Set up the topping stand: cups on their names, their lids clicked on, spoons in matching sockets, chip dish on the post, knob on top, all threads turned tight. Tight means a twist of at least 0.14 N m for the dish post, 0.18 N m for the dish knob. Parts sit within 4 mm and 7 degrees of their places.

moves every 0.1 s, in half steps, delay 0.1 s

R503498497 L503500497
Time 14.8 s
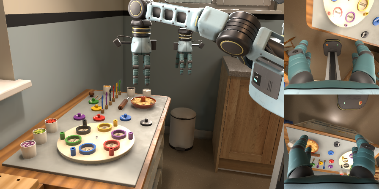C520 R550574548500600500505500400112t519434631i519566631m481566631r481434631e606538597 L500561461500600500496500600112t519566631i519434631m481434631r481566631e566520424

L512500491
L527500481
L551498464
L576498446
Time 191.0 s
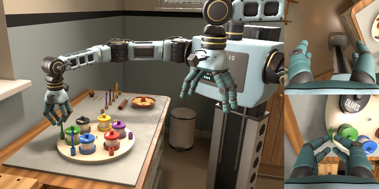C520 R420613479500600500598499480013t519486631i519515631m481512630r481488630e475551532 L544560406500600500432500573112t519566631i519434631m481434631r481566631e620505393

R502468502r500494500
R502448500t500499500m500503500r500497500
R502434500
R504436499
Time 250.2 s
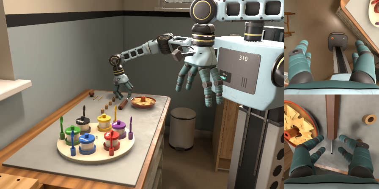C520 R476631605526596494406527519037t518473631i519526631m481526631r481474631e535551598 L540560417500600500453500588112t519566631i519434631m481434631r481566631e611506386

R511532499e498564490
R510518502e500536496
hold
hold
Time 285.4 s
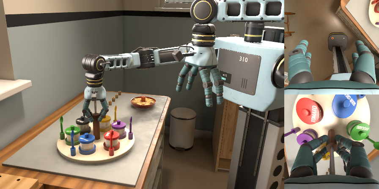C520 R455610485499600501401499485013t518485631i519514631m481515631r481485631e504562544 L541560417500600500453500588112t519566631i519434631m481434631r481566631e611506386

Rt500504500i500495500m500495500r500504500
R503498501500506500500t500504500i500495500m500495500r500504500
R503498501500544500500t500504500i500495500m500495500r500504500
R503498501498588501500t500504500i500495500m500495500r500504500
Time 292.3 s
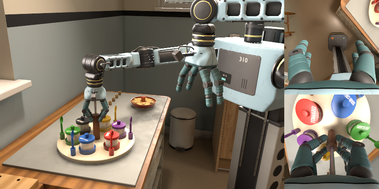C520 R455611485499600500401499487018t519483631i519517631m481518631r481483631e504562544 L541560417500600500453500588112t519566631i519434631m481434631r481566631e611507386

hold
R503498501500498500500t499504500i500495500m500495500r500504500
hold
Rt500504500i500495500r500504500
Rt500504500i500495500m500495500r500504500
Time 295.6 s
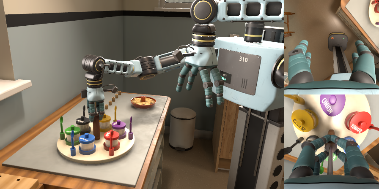C520 R455611484500600501526501404000t519493630i519502630m481507630r481497629e507572540 L541561417500600500453500588112t519566631i519434631m481434631r481566631e611506386

R503498503500524500500
Rr500528478
hold
hold
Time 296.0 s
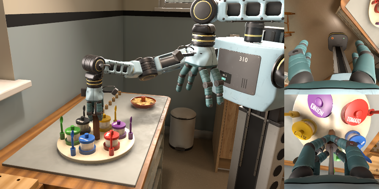C520 R455611485500600500503500400000t519493630i519502630m481508631r481499628e507573539 L541560417500600500453500588112t519566631i519434631m481434631r481566631e611506386

hold
R503498501501502502500t500518491i500474482m500470481r500522485
R503498501501500502500t500490504i500506502m500500501r500492504
Rt500458505i500549506m500543505r500450507
Rt499448502i500563502m500557500r500440504
Rt499453498i500574496m500552498r500428498
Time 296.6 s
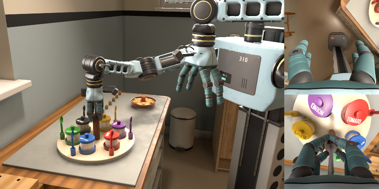C520 R455611485499600501504501400004t519482634i519502630m481514634r481498629e507573539 L541560417500600500453500588112t519566631i519434631m481434631r481566631e611506386

R503498501t500474495i500552490m500531494r500445490
R503486501i500519494r500479494
R503472501i500501500r500497499
R503450501r500505502
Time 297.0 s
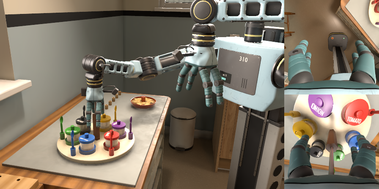C520 R455611485499600501503501400112t519435632i519571629m481564632r481429629e507572539 L541560417500600500453500588112t519566631i519434631m481434631r481566631e611506386

R503428501
R502404499e486442493
R503384501i500499500e482418495
R504368505499496498500e485400500
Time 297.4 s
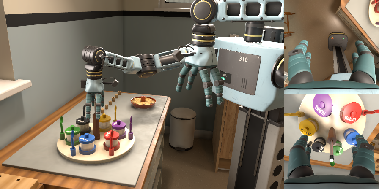C520 R455601485499600501503501400112t519434631i519567631m481566631r481434631e505568539 L541560417500600500453500588112t519566631i519434631m481434631r481566631e611506386

R509364514500494500500e489396510
R522390547500488500500e497416550 Le497504499
R538424582500484500500e508442593
R552464613499480498500e518458630
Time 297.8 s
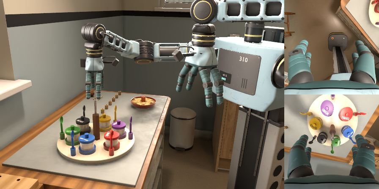C520 R456580487498600501507501400112t519434631i519566631m481566631r481434631e503552541 L541560417500600500453500588112t519566631i519434631m481434631r481566631e611507386

R560490629499478498500e535470647
R562506634499476498500e548482647
R565514635500476496500e558496636
R565512635500476496500
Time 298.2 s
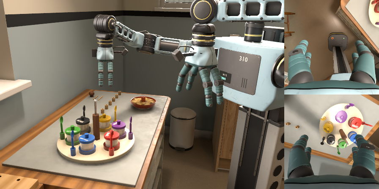C520 R464576506497600500518501402112t519434631i519566631m481566631r481434631e508546564 L541560417500600500453500588112t519566631i519434631m481434631r481566631e611507386

R564512634501476497500
R564510634501476497500
R564510634501476497500
R565512635501476497500
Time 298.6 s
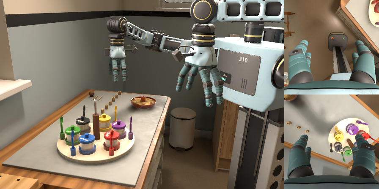C520 R474578527498600499531500405112t519434631i519566631m481566631r481434631e520548585 L541560417500600500453500588112t519566631i519434631m481434631r481566631e611507386

R565512635504476498500
R564510634504476498500
R564510634504476498500
R564510634502476499500
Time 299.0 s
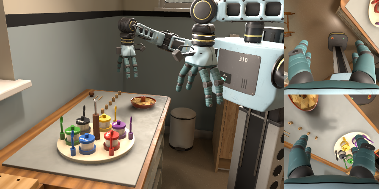C520 R484580549499600499544500410112t519434631i519566631m481566631r481434631e538549599 L541560417500600500453500588112t519566631i519434631m481434631r481566631e611507386

R564510634502476499500
R565510635502476499500e629484531
R563514632502476499500e630462519
R559530623502476499500e621454508
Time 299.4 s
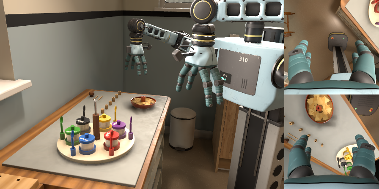C520 R494582571499600499555499417112t519434631i519566631m481566631r481434631e558549607 L541560417500600500453500588112t519566631i519434631m481434631r481566631e611507386

R551554606504476500500
R538588577504476500500
R524614553503478501500
R514630531503478501500e522508499
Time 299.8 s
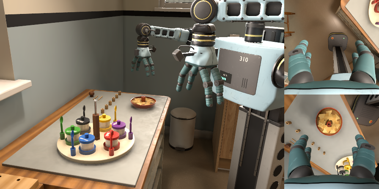C520 R502590589500600500566500425112t519434631i519566631m481566631r481434631e576544608 L541560417500600500453500588112t519566631i519434631m481434631r481566631e610507386

R510630517503478501500
R508618507501480502500
R506600504501484502500
R504574500501488502500
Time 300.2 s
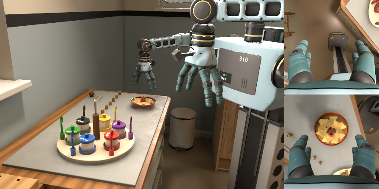C520 R504611593500600500575500434112t519434631i519566631m481566631r481434631e578545608 L540560417500600500453500588112t519566631i519434631m481434631r481566631e610507386

R504550500
R504530498
hold
R502506499
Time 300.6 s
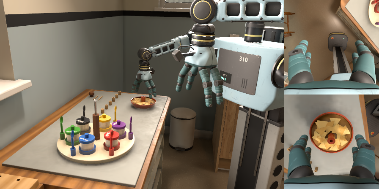C520 R504621593500600500578500438112t519434631i519566631m481566631r481434631e576545608 L541560417500600500453500588112t519566631i519434631m481434631r481566631e610507386

R502500499500500500500
hold
R502498499
hold
hold
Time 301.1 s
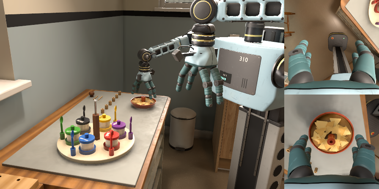C520 R504622593500600500578500438112t519434631i519566631m481566631r481434631e576545608 L541560417500600500453500588112t519566631i519434631m481434631r481566631e610507386

Rt500498499i500502499m500502499r500498499
Rt500490496i500509496m500510496r500491496
Rt500480489i500519489m500520489r500481489
Rt500476484i500525484m500525484r500475484
Rt500480485i500521485m500521485r500479485
hold
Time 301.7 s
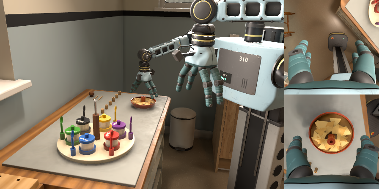C520 R504622593500600500578500438112t519417622i519581623m481581623r481419623e576545608 L541560417500600500453500588112t519566631i519434631m481434631r481566631e610507386

hold
hold
hold
R502510499r500499499
R500522500e489510501
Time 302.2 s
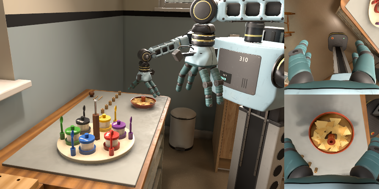C520 R504622593500600500578500438112t519405613i519593614m481594613r481407614e576545608 L541560417500600500453500588112t519566631i519434631m481434631r481566631e610507386

R500536500e487512501
R501546502
R503548501
R503546501500498500500
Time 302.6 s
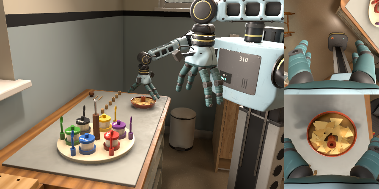C520 R504627593500600500578500438112t519405613i519593614m481594613r481407614e574546608 L541560417500600500453500588112t519566631i519434631m481434631r481566631e610507386

R504536498
R504528498
hold
hold
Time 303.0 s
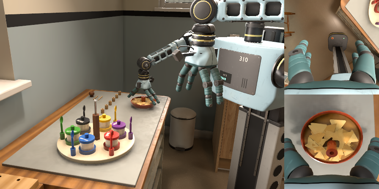C520 R504634593500600500579500438112t519405613i519593614m481594613r481407614e571547609 L541560417500600500453500588112t519566631i519434631m481434631r481566631e610507386

hold
hold
Rt500506504i500494504m500495504r500506504
hold
Rt500505504i500494504r500506504
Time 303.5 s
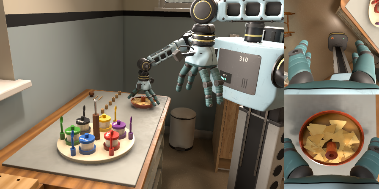C520 R504635593500600500579500439112t519406613i519592615m481594614r481407614e571547609 L541560417500600500453500588112t519566631i519434631m481434631r481566631e610507386

Rt500506503i500494503r500506503
Rt500506503i500494503m500497501r500506503
Ri500495503m500497501r500506503
Rt500505504i500494504m500497502r500506504
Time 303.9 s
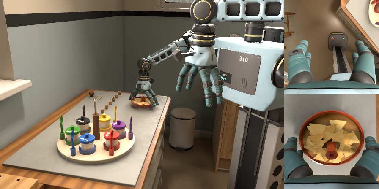C520 R504635593500600500579500438112t519416620i519583620m481589618r481417620e571547609 L541560417500600500453500588112t519566631i519434631m481434631r481566631e610507386

Rt500506504i500494504m500495503r500506504
Ri500499500m500494503r500500501
Rt500499498i500501499m500495502
Rm500496502r500499499
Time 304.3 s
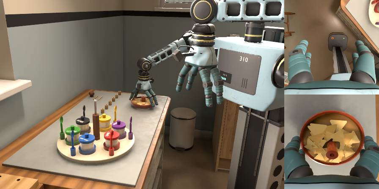C520 R504635593500600500579500439112t519421623i519582621m481583621r481420622e571547609 L541560417500600500453500588112t519566631i519434631m481434631r481566631e610507386

Rt500505503i500494504m500495503r500508504
Rt500516508i500478510m500480509r500524510
Rt500526510i500462512m500464512r500540512
Rt500529509i500456512m500458512r500544511
Rm500458512r500543510
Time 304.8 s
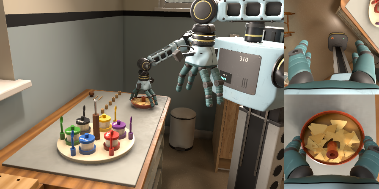C520 R504635593500600500579500439112t519424624i519580622m481580622r481423624e571547609 L541560417500600500453500588112t519566631i519434631m481434631r481566631e610507386

Rm500458512
Rm500457512
Ri500456512
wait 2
R503492501
R499478498
R490458487500496500500
R476442472500488500500e494504501
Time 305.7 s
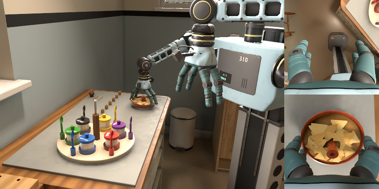C520 R503633593500600500579500439112t520424624i519580622m481579622r481424624e572547609 L540560417500600500453500588112t519566631i519434631m481434631r481566631e610507386

R456432448500480500500
R438432427500474500500
R421434411500470500500
R415438403500468500500t499525508i500455511m500456511r500541509
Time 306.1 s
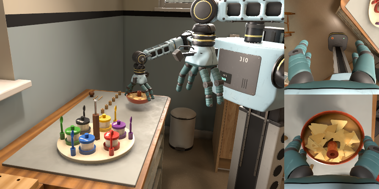C520 R496623585500600500585500448112t520424624i519580622m481579622r481424624e567547608 L541560417500600500453500588112t519566631i519434631m481434631r481566631e611507386

R413438397500468500500
R416440394500468500500
R420438389499468503500
R423438386499468503500
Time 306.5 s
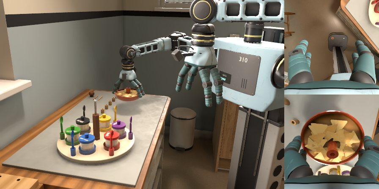C520 R481614569501600501593499464112t519424624i519580622m481579622r481424624e550549605 L540560417500600500453500588112t519566631i519434631m481434631r481566631e611507386

R427438384499468503500
R431438380498468501500
R438438376500466500500e399502425
R444438374501466502500e406494416 Le498494501
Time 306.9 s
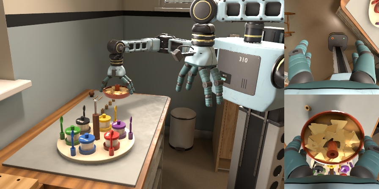C520 R469604550501600500598499481112t519424624i519580622m481579622r481424624e533552596 L540560417500600500453500588112t519566631i519434631m481434631r481566631e611507386

R452438372501466502500e414490410
R460438371499468503500e420486403
R469438367499468503500e430480400
R476438363499468503500i501455511m501455511r501540509e435480393
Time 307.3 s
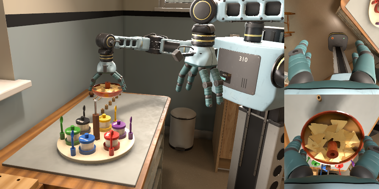C520 R460595529501600500600499501112t519424624i519580622m481579622r481424624e518550582 L541561417500600500453500588112t519566631i519434631m481434631r481566631e611506386

R483438363501468502500e443480385
R487440363501468502500e452476381
R490444364498468501500e462472379
R492450367498468501500
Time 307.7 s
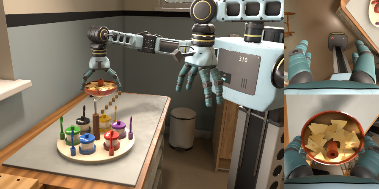C520 R457585507500600501598499519112t519424624i519580622m481579622r481424624e508547564 L540560417500600500453500588112t519566631i519434631m481434631r481566631e611506386

R493466380499472503500
R495482399499476503500t498524508i501454511m501454511r501540509
R497502431499484503500
R499514461499490503500
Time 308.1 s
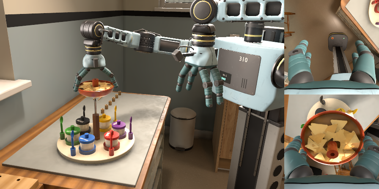C520 R455580487500600501594500534112t519424624i519579622m481579622r481424624e504543546 L541561417500600500453500588112t519566631i519434631m481434631r481566631e611506386

R501516484
hold
R502502499i501454511m501454511r501539509
R503500501500500500500
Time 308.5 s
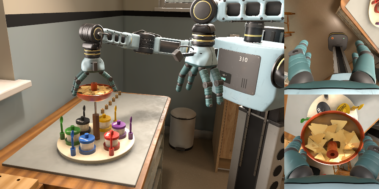C520 R455583484499600500593500537112t519424624i519579622m481579622r481424624e504544541 L541560417500600500453500588112t519566631i519434631m481434631r481566631e611506386

hold
hold
hold
R505502502
R506506504
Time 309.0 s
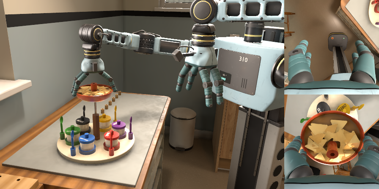C520 R455583484500600500593500537112t519424624i519579622m481579623r481424624e504544541 L541560417500600500453500588112t519566631i519434631m481434631r481566631e611506386

R506510504
R504512505
R503514503
R503512501
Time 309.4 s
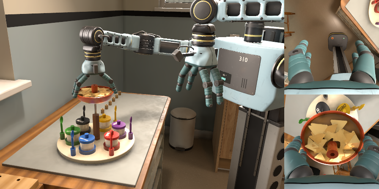C520 R455585485500600500593500537112t519424624i519579622m481579623r481424624e504545542 L541560417500600500453500588112t519566631i519434631m481434631r481566631e611506386

hold
R504502500t499524508i501453511m501453511r501539510
hold
hold
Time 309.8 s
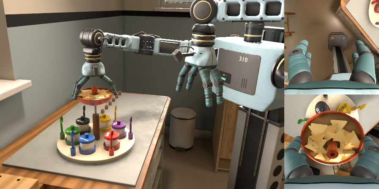C520 R455587485500600500593500537112t519424624i519579623m481579623r481424624e504546543 L541560417500600500453500588112t519566631i519434631m481434631r481566631e611506386

hold
R503510501
R503526501
R503540501
R503546501
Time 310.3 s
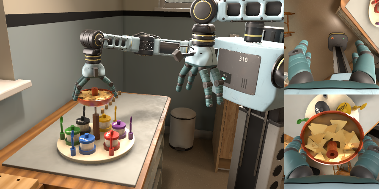C520 R455589485500600500593500537112t519424624i519579623m481579623r481423624e504546543 L541560417500600500453500588112t519566631i519434631m481434631r481566631e611506386

R503550501
R503550501
R503544501
R504536500
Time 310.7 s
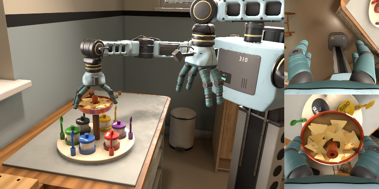C520 R455597484500600500593500537112t519424624i519579623m481579623r481423624e503550544 L541560417500600500453500588112t519566631i519434631m481434631r481566631e611506386

hold
R503508501
hold
R503502501
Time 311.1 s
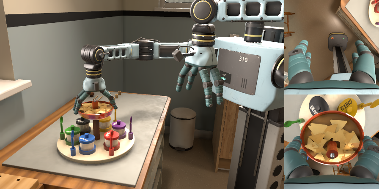C520 R455602485500600500593500537112t519424624i519579623m481579623r481423624e503552544 L541560417500600500453500588112t519566631i519434631m481434631r481566631e611506386

hold
hold
R503502501500498500500t499511505i500477509m500477509r500519507
R503502501500496500500t500501500i500501500m500501500r500501500
Rt500498499i500502499m500502499r500498499
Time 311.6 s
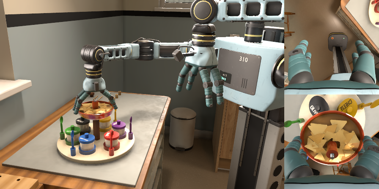C520 R455602485500600500593500537112t519423623i519579623m481579623r481422624e503552544 L541560417500600500453500588112t519566631i519434631m481434631r481566631e611506386

Rt500496498i500505497m500505497r500496498
Rt500487493i500511493m500511493r500487492
R503498501t500483489i500515489m500515489r500483488
R503482501t500488491i500511492m500511492r500487490
